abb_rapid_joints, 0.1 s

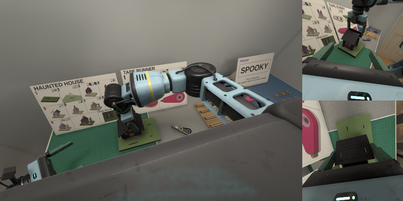R joints 89 7 -98 90 -101 96 -5, 397 -19 128, 0 -25 -97, -100 1 0, 103. L joints -22 27 18 124 110 -63 101, 286 238 160, 45 -88 -14, -89 -46 -1, 109. Torso joints 510. Base. Camera 97 -22 623, 62 -18 -76, -28 -96 0
T_ROB_R: MoveAbsJ [89.3,7.2,-98.0,90.2,-101.4,95.6,-4.9], vmax, fine, tool0;
T_ROB_R: g_MoveTo 103.1;
T_ROB_L: MoveAbsJ [-21.8,26.8,18.2,123.7,109.9,-63.3,100.9], vmax, fine, tool0;
T_ROB_L: g_MoveTo 109.4;
Set_torso [510.2];
Set_base [0.0,0.0,0.0];

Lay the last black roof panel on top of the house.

T_ROB_R: MoveAbsJ [89.0,7.2,-98.1,89.9,-101.5,95.4,-5.1], vmax, fine, tool0;
T_ROB_R: g_MoveTo 93.1;
